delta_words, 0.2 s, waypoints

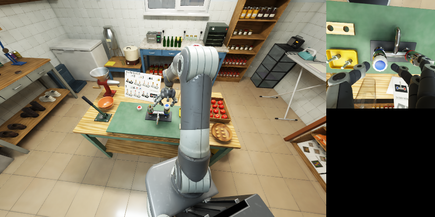R 33 670 630, -4 100 1, -99 -4 10, 57, tips 0 -41 175, 30 106 171, 0 39 178, -30 106 171. Base. Head -19 49. Camera 897, 0 75 66, 100 0 0

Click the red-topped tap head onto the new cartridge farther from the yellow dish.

R left 19 up 16 away 6 ccw 1 open 6t500497500i500515489m500502500r500516489 B500500500 E505503
